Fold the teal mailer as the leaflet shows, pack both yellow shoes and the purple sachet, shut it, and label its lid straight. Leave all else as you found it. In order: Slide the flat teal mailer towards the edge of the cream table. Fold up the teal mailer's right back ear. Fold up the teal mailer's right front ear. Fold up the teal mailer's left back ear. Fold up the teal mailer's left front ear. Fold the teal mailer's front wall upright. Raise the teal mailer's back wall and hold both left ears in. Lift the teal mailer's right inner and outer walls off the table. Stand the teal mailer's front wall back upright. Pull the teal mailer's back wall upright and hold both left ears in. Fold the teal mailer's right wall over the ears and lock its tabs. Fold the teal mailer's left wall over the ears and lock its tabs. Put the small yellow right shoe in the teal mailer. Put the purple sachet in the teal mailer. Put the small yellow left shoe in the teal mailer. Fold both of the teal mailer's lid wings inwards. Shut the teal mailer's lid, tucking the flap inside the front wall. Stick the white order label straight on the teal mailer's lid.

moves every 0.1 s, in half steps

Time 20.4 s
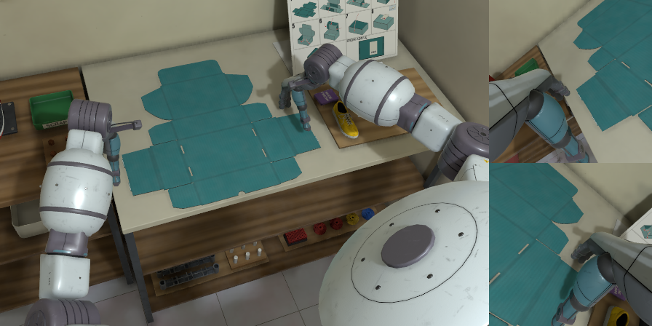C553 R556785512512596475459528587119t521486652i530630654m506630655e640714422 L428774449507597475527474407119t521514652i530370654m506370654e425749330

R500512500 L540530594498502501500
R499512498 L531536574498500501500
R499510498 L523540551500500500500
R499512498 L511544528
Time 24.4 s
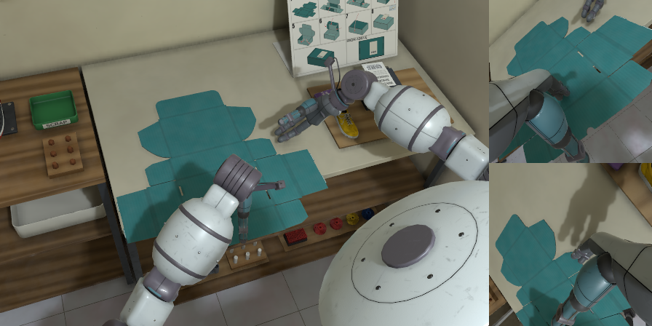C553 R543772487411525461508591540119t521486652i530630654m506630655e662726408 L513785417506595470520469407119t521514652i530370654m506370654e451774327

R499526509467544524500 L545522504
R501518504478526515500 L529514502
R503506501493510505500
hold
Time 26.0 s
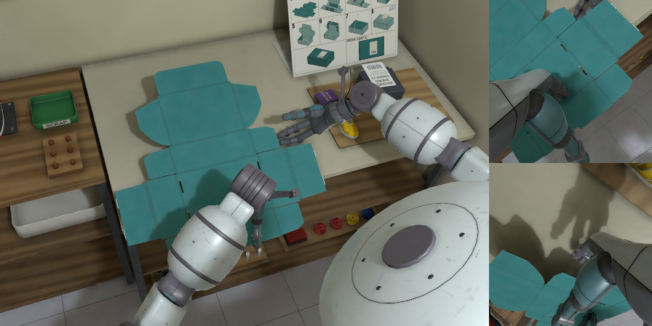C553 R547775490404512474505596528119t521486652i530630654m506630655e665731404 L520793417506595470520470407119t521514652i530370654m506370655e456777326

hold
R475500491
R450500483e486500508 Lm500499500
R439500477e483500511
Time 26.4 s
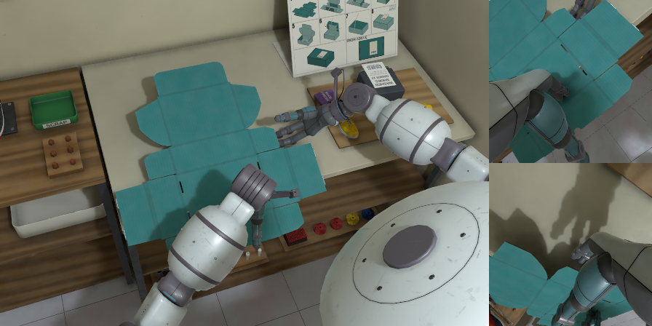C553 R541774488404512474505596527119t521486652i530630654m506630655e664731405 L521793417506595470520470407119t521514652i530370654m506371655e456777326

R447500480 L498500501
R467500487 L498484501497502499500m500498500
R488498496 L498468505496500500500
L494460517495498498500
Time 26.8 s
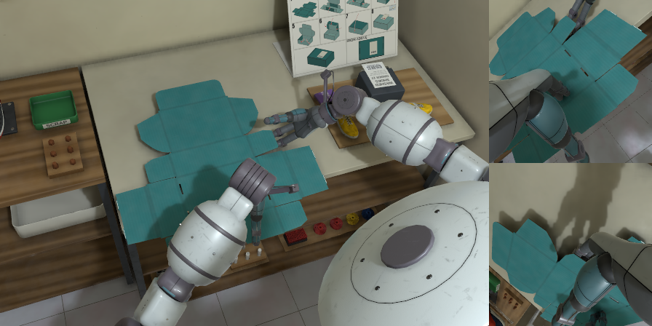C553 R534774485404512474505596527119t521486652i530630653m506630655e661731406 L520789417506595469520468407119t521514652i530370654m506370655e457776328

L489464532490498497500
L480472558486498497500e490450562
L472478580483498496500m500501500e465420579
L467484584483496496500e458408577
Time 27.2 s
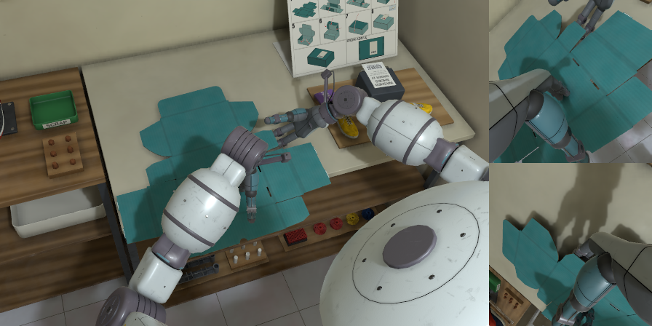C553 R534774485404512474505596527119t521486652i530630653m506630655e661731406 L516782431509591459520458412119t521514652i530370654m506369655e455766341

L469494573486496497500e465420563
L479512549492498497500e482454535
Ri500499500 L489532522495498498500
L500538500
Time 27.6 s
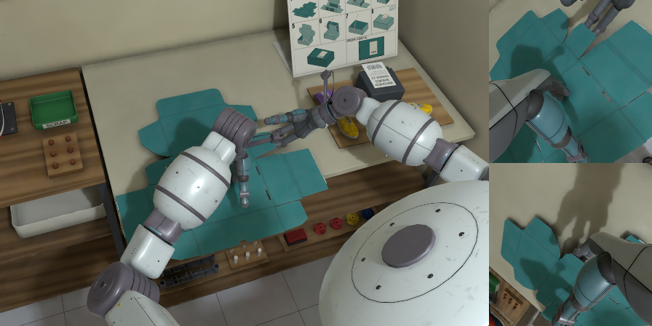C553 R534775485404512474505596527119t521486652i530630653m506630655e661731406 L512785439512587452521451415119t521514652i530370654m506371655e451755350

R497496499 L504532488m499499500
R485484495 L503524486m499498500
R470472490i500498501 Lm499497500
R456470487
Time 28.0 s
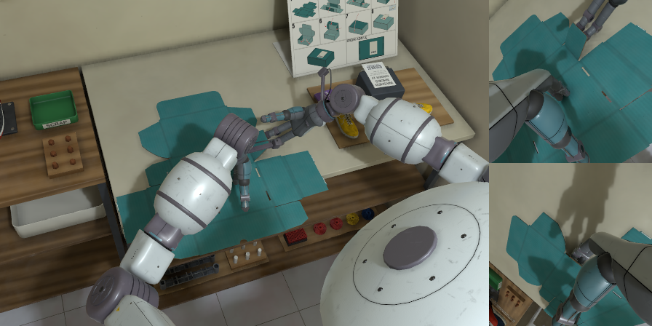C553 R530770484404513474505596528119t521486652i530631653m506630655e660731407 L512787439511589456522455414119t521514652i530370654m505371653e450757348

R448478484i500497501 L500520494m500497501
R443492482m499500500
R441500481i501500500 Lm500496502
R446512483i500502500
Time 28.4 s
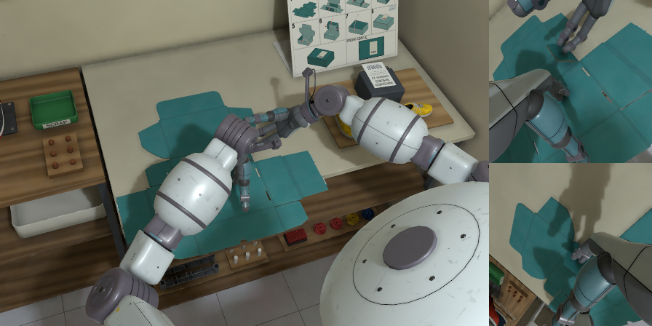C553 R520769480404513474505596528119t521486652i530628654m506631654e655731409 L512787439510589456522455413119t521514652i530370654m505372654e450757348

R455520485m500498500e477508507 Lm500495502
R466528490m500499500 Lm500494501
R476526494
R486520497 Lm500493500
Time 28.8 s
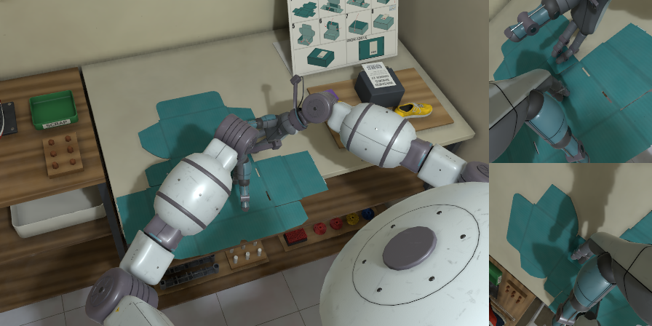C553 R512773477404513474505596528119t521486652i530628654m506629654e650733410 L512787439510590457522455413119t521514652i530370654m506372655e450757348

R501506502
R536490514m500502500 Lm500492500
R572476523
R589472518 Lm500491500
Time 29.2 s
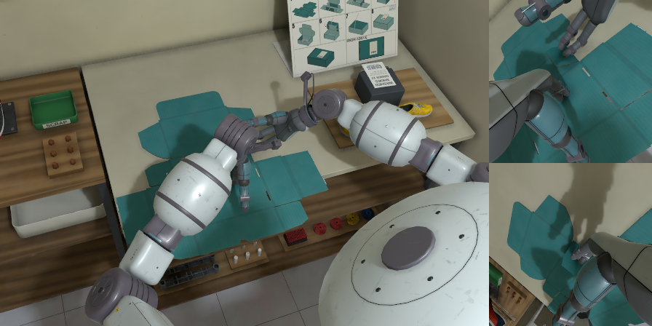C553 R521770479404513474505596528119t521486652i530628654m506630655e655732409 L512787439510589457522455413119t521514652i530370654m506372655e450757348

R590476503501500502500e569476474
R586486472501500504500e582478463 Lm500490500
R584494447503500503500e593480448
R581504422503498503500e600478437
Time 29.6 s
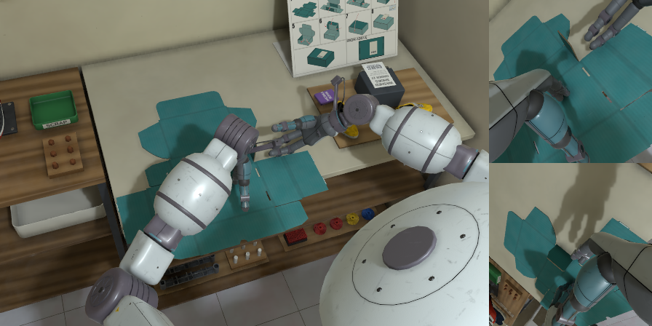C553 R538768473404512475504596529119t521486652i530628654m506630655e672728400 L512787439510589457522455413119t521514652i530370654m506372655e450757348

R580506408504498505500e601472430 Lm500489499
R578510400504498505500e601464423
R578508400504498505500e596454423 Lm500489499
R578510400504498505500e589444421 Lm500488499
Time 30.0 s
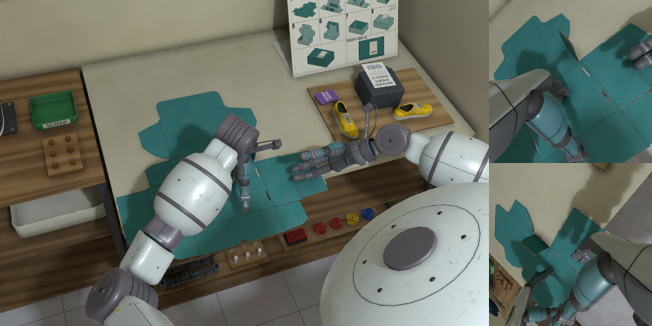C553 R555769452404510475501594533119t521486652i530628654m506630655e694719384 L512787438510589457522455413119t521514652i530370654m506371655e450757348

R577514402504498505500e579440423
R564524418e561446437
R548542436501498502500e537466457 Lm501488498
R523562465501498502500e512500480
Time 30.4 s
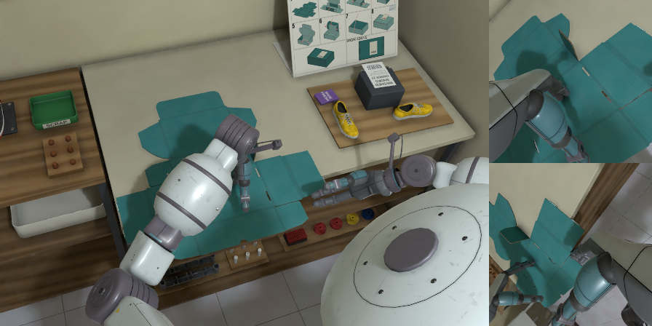C553 R569775432404509475499593536119t521486652i530628654m506630655e708708370 L512786438510589457522455413119t521514652i530370654m506370655e450757348

R499576487e493530499
R470560490e481542512
R451532485e479536517
R441504481e478526520 Lm500487499
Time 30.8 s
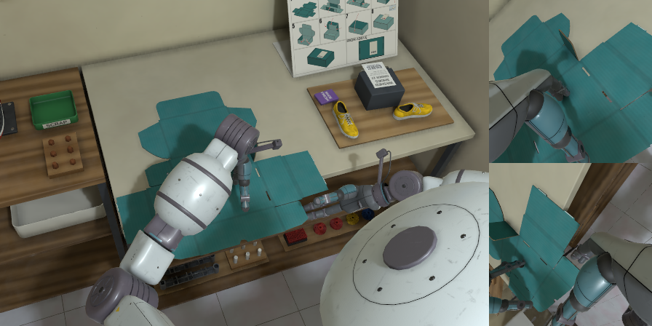C553 R562785428404508474498593536119t521486652i530628654m506630655e705715372 L512787438510589456522455413119t521514652i530370654m506371654e450757348

R443488482500500500500e481516518
R459470488
R476458494 Lm500487498
R484452498i500502499
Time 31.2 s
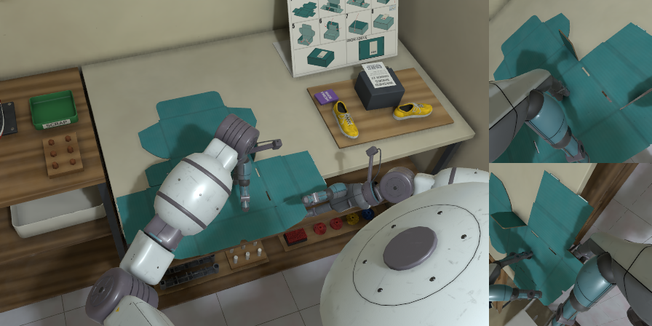C553 R555778425404508474498593536119t521486652i530629654m506630655e702716375 L512787438510589456522455413119t521514652i530370654m506371654e450757348

R482452498
R472458494
R459466488i501502499
R447480485i501503499 Lm500486498
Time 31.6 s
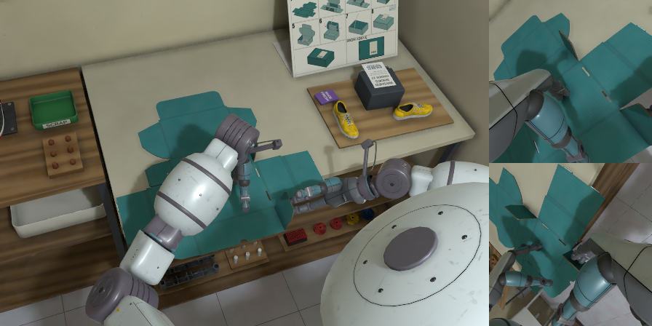C553 R548769423404508474499593536119t521486652i530627654m506630655e701715377 L512787438510589456522455413119t521514652i530370654m506370654e450757348

R441494482i501504499
R441508481i500504499
R446518483i500502499
R456526487m500499500e471532518
